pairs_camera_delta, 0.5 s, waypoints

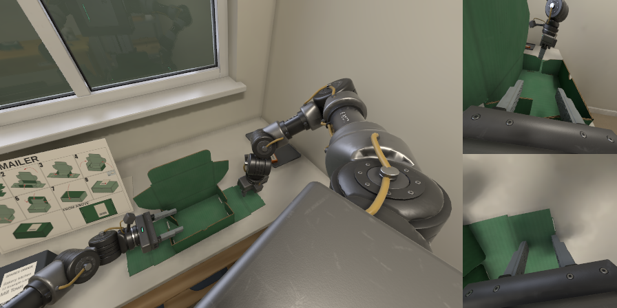R 75 157 808, -8 58 81, 88 -34 33, 44. L -190 230 659, 85 -21 49, 49 66 -57, 61. Base. Camera 1470, 0 -71 -71

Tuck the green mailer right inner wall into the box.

R: position x=+40 y=-18 z=+1 rotation rx=-1.6 ry=+0.3 rz=-0.8 grip=-40 | L: position x=-1 y=+15 z=+11 rotation rx=-0.7 ry=-0.5 rz=-0.2 grip=+1
